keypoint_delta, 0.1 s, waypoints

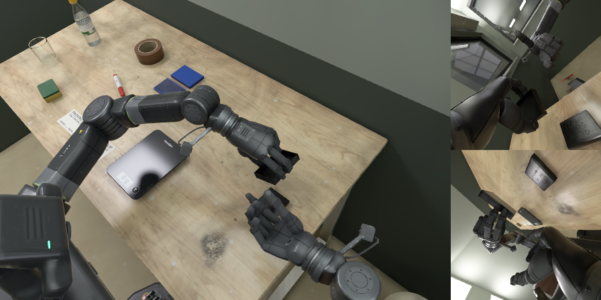R 4 553 275, -61 -54 58, -39 84 37, 57, tips 17 -4 125, 21 95 125, 5 43 114, -11 45 115, -20 38 94. L 44 620 386, 48 87 -11, -65 44 62, 58, tips 15 -7 125, 24 -80 125, 6 -80 125, -10 -43 56, -22 -42 51. Camera 799, -9 81 58, 99 11 0

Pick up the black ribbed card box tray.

R496496504498504502502496499t500500500i500500501m500500500r500500500l500501500 L424464496547478454517466482t501486500i500506499m500506499r500500500l500500500
